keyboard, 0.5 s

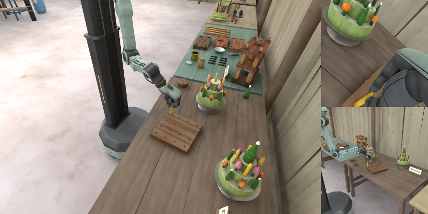R 88 734 851, 0 100 0, 97 0 -23, 0, tips 19 42 149, 22 69 151, 8 53 89, -14 49 79. Base. Camera 847, 2 66 75, 100 -2 0

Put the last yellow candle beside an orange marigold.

> d2 r35 w1 thumb 0 1 0 index 0 -2 0 middle 0 0 -6 ring 0 1 -5
